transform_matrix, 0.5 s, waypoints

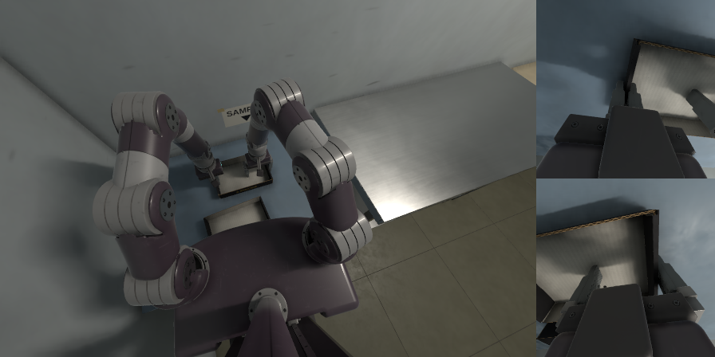R 433 -72 13, 0 2 -100, 9 -100 -2, 93. L 417 118 31, 1 -1 -100, 8 -100 1, 10. Base. Camera -1 -16 771, 45 -10 -89, -23 -97 0
right matrix: 0.996 0.088 0.002 0.433 0.088 -0.996 0.018 -0.072 0.003 -0.018 -1.000 0.013; gripper: 0.093
left matrix: 0.996 0.085 0.006 0.417 0.085 -0.996 -0.006 0.118 0.006 0.006 -1.000 0.031; gripper: 0.010
base: 0.000 0.000 0.000

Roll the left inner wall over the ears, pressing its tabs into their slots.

right matrix: 0.996 0.087 -0.006 0.432 0.087 -0.996 0.025 -0.073 -0.004 -0.025 -1.000 0.004; gripper: 0.094
left matrix: 0.997 0.077 -0.004 0.416 0.077 -0.997 -0.004 0.118 -0.004 0.003 -1.000 0.029; gripper: 0.043
